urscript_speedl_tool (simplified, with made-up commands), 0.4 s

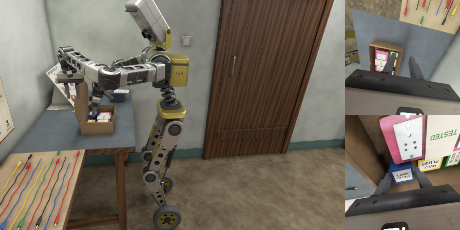R -478 605 1312, -26 97 -5, 17 0 -99, 62. L -478 400 1053, 1 100 0, -99 1 -17, 36. Base. Camera 657, 2 41 91, 100 -5 0

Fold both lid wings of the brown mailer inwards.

right: speedl(in_tool([-0.010, -0.040, -0.180, -0.17, -0.15, -0.30]), a=5)
right: rq_move(111)
left: speedl(in_tool([0.000, 0.001, 0.001, 0.00, 0.00, 0.00]), a=5)
left: rq_move(172)
set_base([0.000, 0.000, 0.000])
